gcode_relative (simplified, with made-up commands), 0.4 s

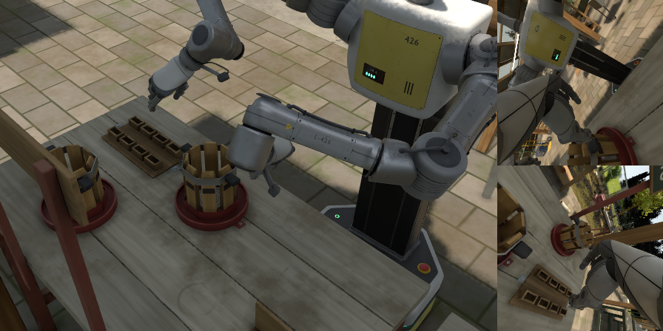R 540 -428 245, -15 -47 -87, 98 -19 -7, 38, tips 13 13 134, 16 88 135, 7 47 80, -11 43 71. L 556 -56 245, -15 -45 -88, 99 -9 -12, 38, tips 13 -14 134, 17 -89 136, 7 -47 80, -11 -44 71. Base. Camera 1258 514 1048, -56 -50 -66, -67 74 1

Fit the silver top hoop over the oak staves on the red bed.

M2
